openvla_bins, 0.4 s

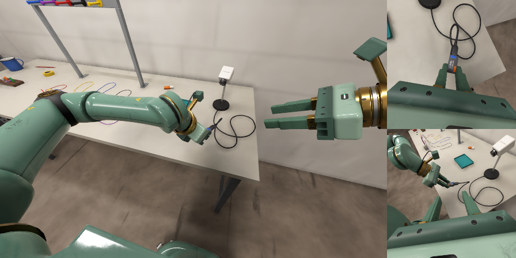R 188 -30 300, -66 3 75, 58 -60 54, 50. L 34 19 465, 44 27 86, 66 55 -51, 20. Camera 1260, 0 -68 -74

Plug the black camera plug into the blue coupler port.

128 128 128 128 128 128 115 126 130 162 113 122 146 0
